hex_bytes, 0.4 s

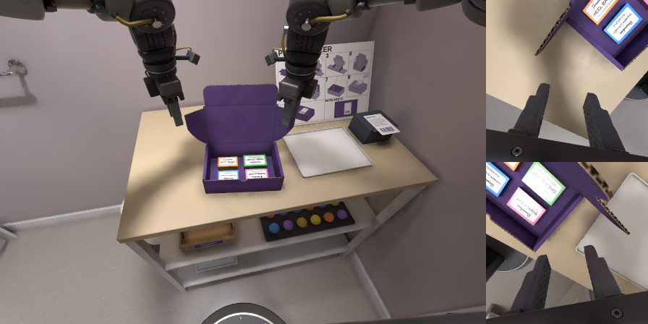R 130 347 470, 0 100 0, 54 0 84, 39. L -183 341 466, 0 100 -1, 49 -1 -87, 39. Base. Head -4 49. Camera 1409, 0 75 66, 100 0 0

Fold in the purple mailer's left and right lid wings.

86BA017658017F7234AC298E6F378880E7F3C83AD2800800800800800
